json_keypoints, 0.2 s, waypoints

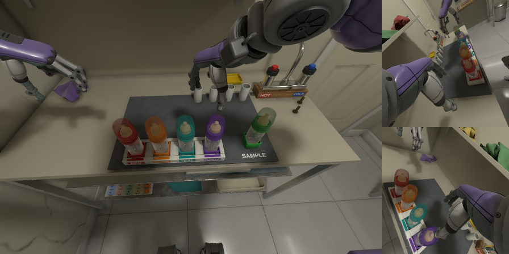R 437 -56 260, 1 0 -100, 84 54 1, 80, tips 15 -1 124, 24 94 126, 6 94 125, -10 40 66. L 469 307 261, 0 0 -100, -36 93 0, 80, tips 15 1 125, 23 -94 125, 6 -94 125, -10 -40 66. Base. Head -3 53. Camera 166 -4 488, 61 -3 -80, -5 -100 0
{"right": {"points": [436.5, -55.7, 380.2, 395.1, -82.5, 259.9, 479.5, -28.9, 260.5], "thumb": [14.7, -0.9, 124.2], "index": [23.5, 94.2, 125.6], "middle": [5.9, 94.1, 125.0], "ring": [-9.9, 39.9, 65.9]}, "left": {"points": [468.9, 307.3, 380.5, 451.0, 354.0, 260.5, 487.5, 260.6, 260.6], "thumb": [15.1, 0.9, 124.5], "index": [23.3, -94.4, 125.4], "middle": [6.5, -94.4, 125.2], "ring": [-9.8, -39.9, 65.7]}, "base": [0.0, 0.0, 0.000], "head": [-0.048, 0.920]}

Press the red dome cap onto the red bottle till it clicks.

{"right": {"points": [443.5, -125.9, 383.5, 401.7, -153.4, 263.6, 486.1, -100.0, 263.4], "thumb": [14.8, -0.8, 124.2], "index": [23.5, 94.3, 125.5], "middle": [5.9, 94.5, 125.0], "ring": [-9.9, 39.9, 66.0]}, "left": {"points": [468.7, 307.3, 380.5, 450.8, 354.2, 260.5, 487.4, 260.6, 260.5], "thumb": [15.3, 1.4, 124.4], "index": [23.7, -94.7, 125.4], "middle": [6.4, -94.6, 125.2], "ring": [-9.8, -39.9, 65.8]}, "base": [-0.1, 0.0, 0.000]}
